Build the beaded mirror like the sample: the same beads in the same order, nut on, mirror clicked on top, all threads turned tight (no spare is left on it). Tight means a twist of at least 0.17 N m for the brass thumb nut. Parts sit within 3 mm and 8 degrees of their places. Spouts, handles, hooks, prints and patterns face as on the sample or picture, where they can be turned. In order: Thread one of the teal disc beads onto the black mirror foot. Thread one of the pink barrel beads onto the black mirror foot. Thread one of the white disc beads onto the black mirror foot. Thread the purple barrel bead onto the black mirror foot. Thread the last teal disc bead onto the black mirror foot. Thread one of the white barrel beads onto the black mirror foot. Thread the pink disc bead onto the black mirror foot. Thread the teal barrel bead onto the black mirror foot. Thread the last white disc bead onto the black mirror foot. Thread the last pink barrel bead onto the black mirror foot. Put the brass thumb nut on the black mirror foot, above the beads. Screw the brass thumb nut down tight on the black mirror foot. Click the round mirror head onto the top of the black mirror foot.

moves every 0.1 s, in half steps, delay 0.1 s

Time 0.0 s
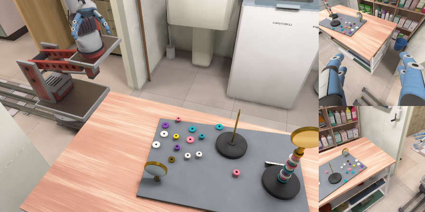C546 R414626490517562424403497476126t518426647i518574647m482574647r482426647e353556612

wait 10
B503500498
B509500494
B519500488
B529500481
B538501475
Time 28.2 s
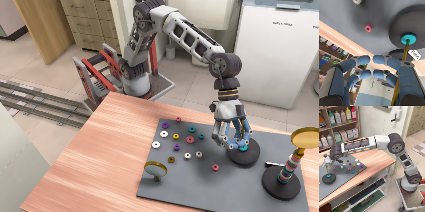C546 R545654349503574433586533540004t518490630i518510630m482510630r482490630e485599464

R522500511491500518500
R517502510492500516500
R514500508492498514500m500498500
R511500509493498512500
R508502507495498509500
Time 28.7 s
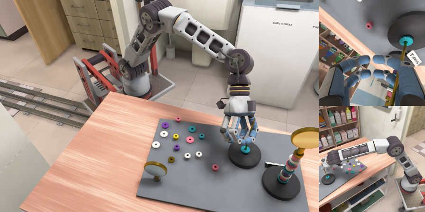C546 R550653351492568427580548537004t518490630i518510630m482510631r482490630e491601465

R504502505
R502502504501498503500m500499500
hold
hold
R502496501
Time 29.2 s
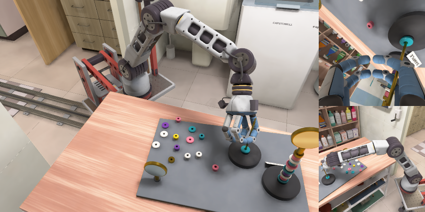C546 R550653351491568427578550537004t518490631i518510630m482508630r482490630e491601465

R504486498m500501500
R504466498
R501444498
R499426502m500501500
R499416502
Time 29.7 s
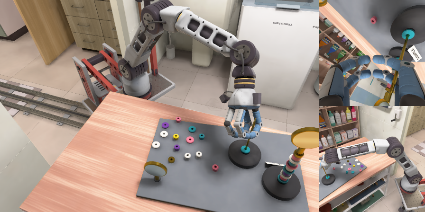C546 R551643351491568427578550537004t518490631i518510630m482509630r482490630e491601465

R500410500
R498416499t500498500i500502500m500502500r500498500
R490448494503498490500t500495500i500506500m500506500r500495500
R477484488510496480500t500492500i500509500m500509500r500491500
R462522482515492472500t500490500i500511500m500511500r500489500
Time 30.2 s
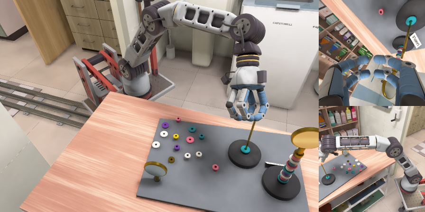C546 R549627350497571429581543540013t518485631i518514630m482515630r482486630e490601463

R459550480518490466500t500492500i500509500m500509500r500491500
R456562480519490465500t500495500
R459564482519490465500
R464566483518492466500
R468574483516492470500
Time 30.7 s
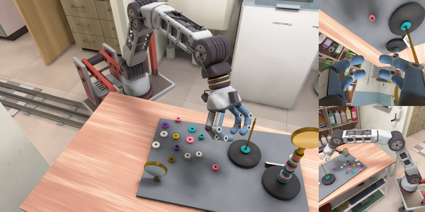C546 R539642345525578443585510551030t518477631i518523630m482523631r482477631e476597462

R475588487511496481500
R482600491
R492604498
R496596500
R500572500
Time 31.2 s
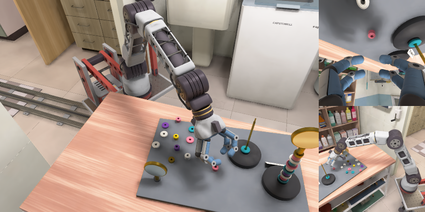C546 R536667344533579448585500553030t518477631i518523630m482523631r482477631e474598459

R500546500
R500520500
R500508500
hold
hold
hold
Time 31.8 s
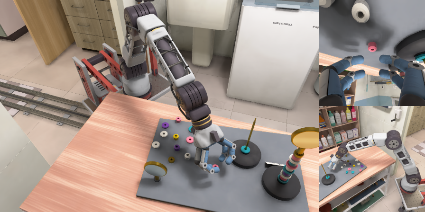C546 R536674344533579448585500553030t518477631i518523630m482523631r482477631e475599458

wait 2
R502510501
R503520502
R503528502
R502528501t500503500i500498500m500498500r500502500
R500526500t500502500
